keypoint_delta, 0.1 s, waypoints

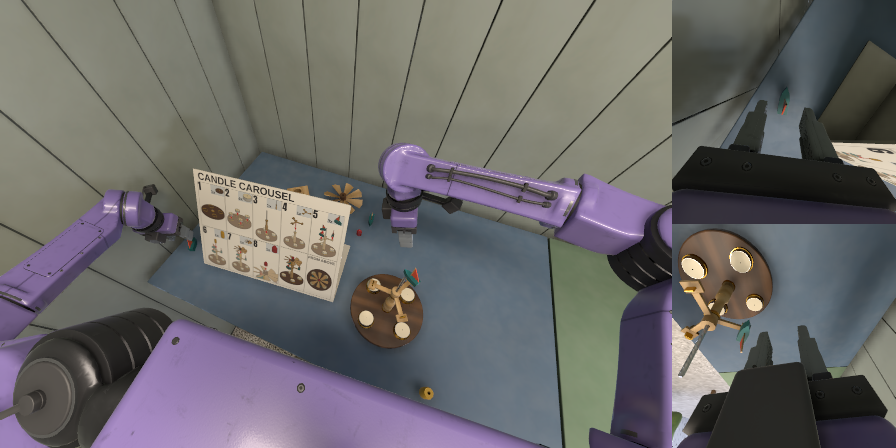R 168 499 306, 25 97 -7, 23 1 97, 35. L -467 631 385, -1 97 26, 100 0 3, 42. Base. Head 17 56. Camera 710, 0 83 56, 100 0 0

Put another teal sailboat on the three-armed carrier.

R488530537524501524476499533 L500500501 B500500500 E504500
